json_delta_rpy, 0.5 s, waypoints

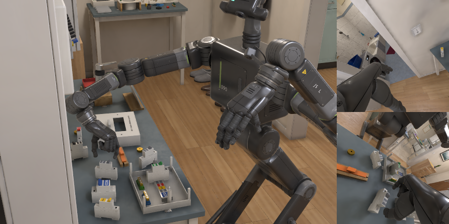R 527 -147 102, 13 15 -98, -77 64 0, 38, tips 15 10 125, 16 83 125, 6 43 74, -10 41 65, -21 39 60. L 409 445 446, 0 0 -100, -100 0 0, 96, tips 15 12 123, 21 -106 124, 4 -106 125, -13 -107 122, -28 -104 102. Base. Camera 1054 1177 991, -46 -77 -45, -86 51 1

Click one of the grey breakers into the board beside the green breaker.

{"right": {"position": {"x": 0.8, "y": 0.5, "z": -35.2}, "rotation": {"roll": 0.3, "pitch": 0.3, "yaw": -0.5}, "thumb": {"thumb_x": 0.0, "thumb_y": 0.1, "thumb_z": 0.0}, "index": {"index_x": 0.0, "index_y": 0.2, "index_z": 0.0}, "middle": {"middle_x": 0.0, "middle_y": 0.0, "middle_z": 0.1}, "ring": {"ring_x": 0.0, "ring_y": 0.0, "ring_z": 0.1}, "little": {"little_x": 0.3, "little_y": 0.1, "little_z": 0.1}}, "left": {"position": {"x": 0.2, "y": 0.1, "z": -0.2}}, "base": {"forward": 0.1, "left": -0.1, "turn_left": 0.0}}
